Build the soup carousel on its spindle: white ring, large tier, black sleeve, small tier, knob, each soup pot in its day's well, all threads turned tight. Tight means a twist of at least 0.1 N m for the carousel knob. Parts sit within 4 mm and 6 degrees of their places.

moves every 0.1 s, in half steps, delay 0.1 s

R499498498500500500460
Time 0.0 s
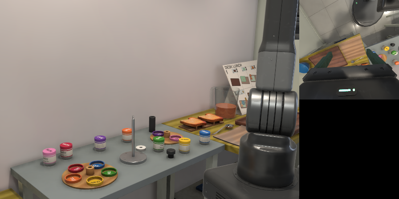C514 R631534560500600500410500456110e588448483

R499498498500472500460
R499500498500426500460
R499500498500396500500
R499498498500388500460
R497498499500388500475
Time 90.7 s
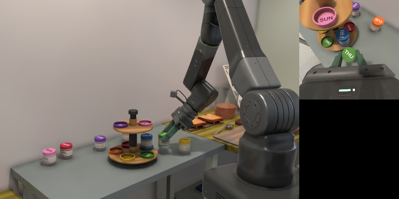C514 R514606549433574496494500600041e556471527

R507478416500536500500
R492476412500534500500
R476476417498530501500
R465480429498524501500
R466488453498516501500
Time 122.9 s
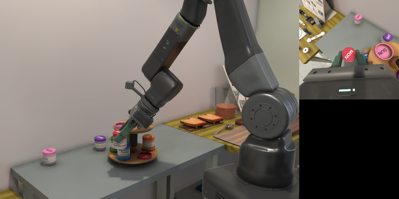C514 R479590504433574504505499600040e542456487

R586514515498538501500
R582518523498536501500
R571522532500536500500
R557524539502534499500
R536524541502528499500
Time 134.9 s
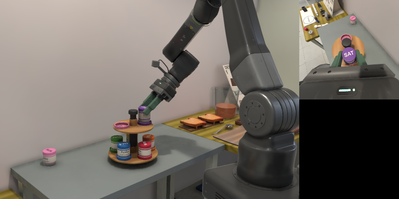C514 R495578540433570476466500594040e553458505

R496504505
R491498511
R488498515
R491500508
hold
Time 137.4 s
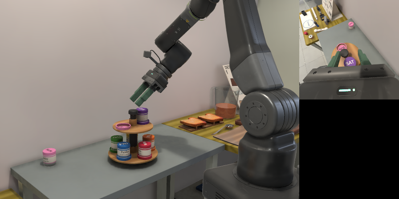C514 R485569540433571478468499595055e552456498

R398506469500502500500
R399516471500502500500
R400524472
R403534473
R406540474
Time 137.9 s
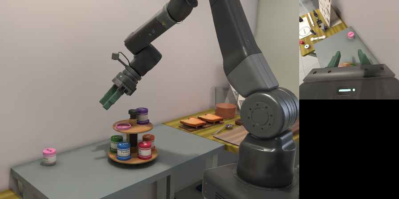C514 R458571533433571478469500595055e538460496

R410546476500498500500
R414554478
R417560480499496503500
R421566482
R427570484501496502500
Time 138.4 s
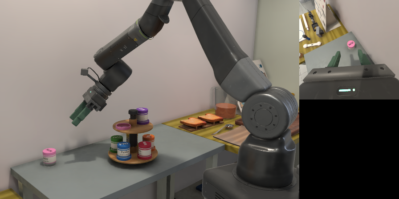C514 R433585526434571477467500594055e519473499

R435572485501496502500
R449566488
R466554492
R481534496501498502500
R494514499
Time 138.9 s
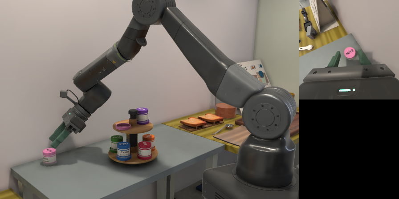C514 R417603523434571475465500594055e504489501

hold
hold
hold
R502498499
R502500499500500500494
R495514496
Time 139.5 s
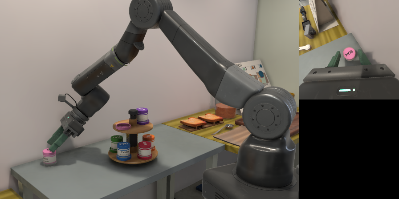C514 R416606523434571475464499593055e503490502

R489528495497500499500
R488532493
R492524496
R498514497
hold
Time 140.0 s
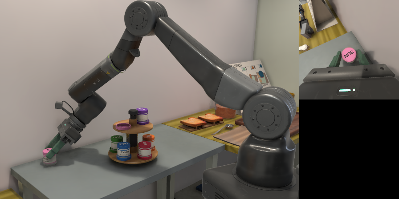C514 R413612522434571474464501593049e499496503

hold
R502496499
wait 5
R503496501
hold
hold
hold
R503498498500500500496
hold
hold
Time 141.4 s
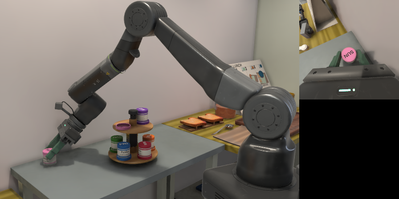C514 R413612522434571474464501593049e499496503

hold
hold
R502498499500500500496
hold
R502498499501500502496
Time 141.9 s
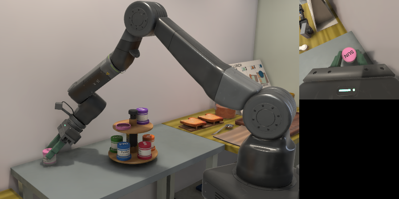C514 R413612522434571474464501593043e499496503

hold
R503498501500500500496
R503488501500500500506
R504470499500500500506
R512448497500496500500
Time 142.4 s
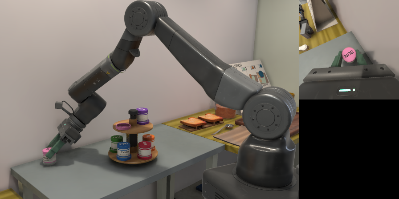C514 R413611522434571474464500593041e499496503

R530430495500492500506
R548418492500490500500
R565418490500486500500
R580424490500486500500
R589430489500486500500
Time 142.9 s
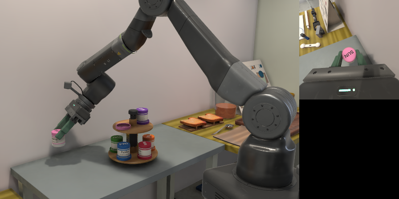C514 R424592520436571469456500590040e509482500

R595438488500486500500
R598446488500486500500
R603454489500486500500
R605460488500488500500
R608466489499490498500
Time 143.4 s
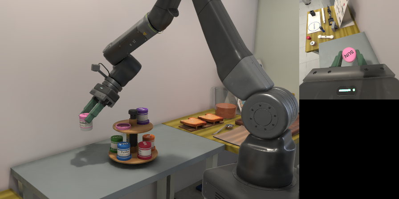C514 R450578517440571462446499584040e527466497

R609472490
R607480494500496500500
R601488493
R582496496
R558502500
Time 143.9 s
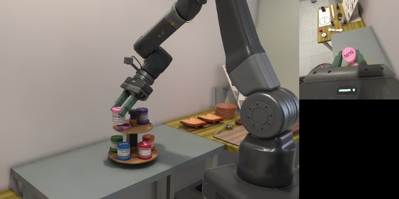C514 R477572515442570460442499582040e544457493

R534506501
R516502502
hold
hold
hold
hold
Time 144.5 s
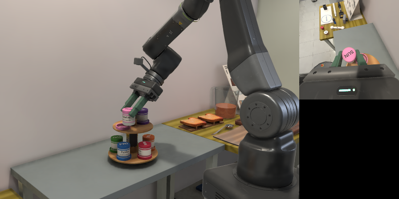C514 R483573516442571459442500582040e548455493

hold
R502500499
hold
R502500499
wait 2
R493504514500498500500
R483508533
R478510543
R480512542
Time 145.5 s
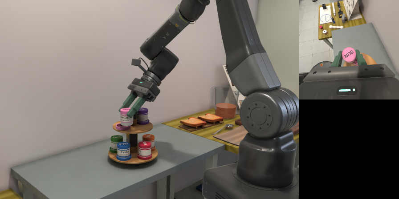C514 R480574520443571458441500581040e546457496

R487512530
R492514517
R497516507
R500520500
R502514499
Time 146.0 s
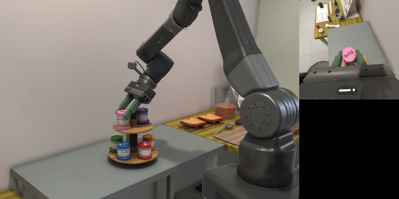C514 R477579527443571459442500581040e542461502

hold
hold
hold
R502500499502500499519
hold
hold
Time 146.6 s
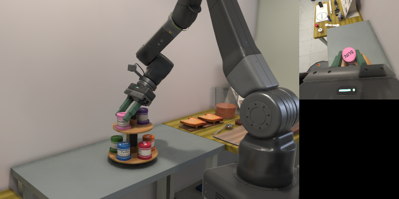C514 R477580527443571459442500581040e541462503

hold
hold
hold
R506492501
R513484506
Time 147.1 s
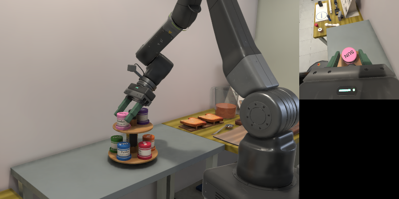C514 R477580527443571459442500581059e541462503

R514474507498498501500
R509466503498496501500
R502448499501494502500
R498424494501492502500
R496408493
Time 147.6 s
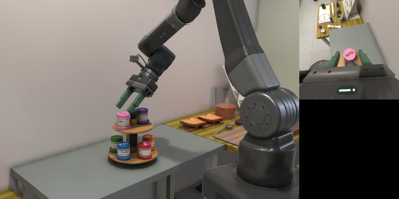C514 R479570528444571457439499579059e545459500

R493404493500502500500
R493412493500506500500
R497430495500506500500
R499456498500504500500
R500480500
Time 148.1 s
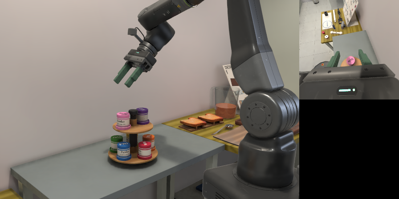C514 R477548527443571459441499581059e554452488

hold
R502500499
hold
hold
hold
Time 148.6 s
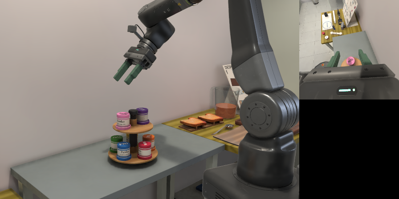C514 R477547527443571459441499581059e555452487

hold
hold
hold
hold
hold
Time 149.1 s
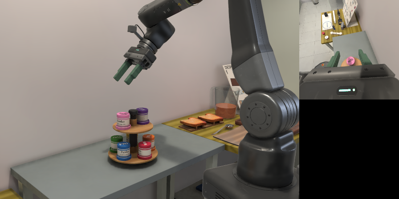C514 R477547527443571459441499581059e555452487

done
